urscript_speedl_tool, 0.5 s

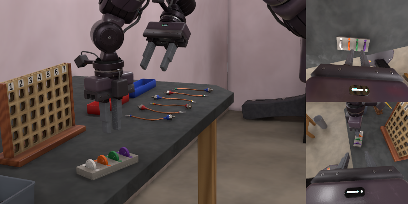R -4 230 1247, -37 71 -61, -85 0 52, 48. L -105 342 1097, 0 100 0, 70 0 72, 20. Camera 439, -1 25 97, 100 3 0

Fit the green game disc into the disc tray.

speedl(in_tool([0.000, 0.000, 0.000, 0.00, 0.00, 0.00]), a=5) # right
rq_move(145) # right
speedl(in_tool([0.001, -0.001, -0.048, 0.00, 0.00, 0.00]), a=5) # left
rq_move(209) # left
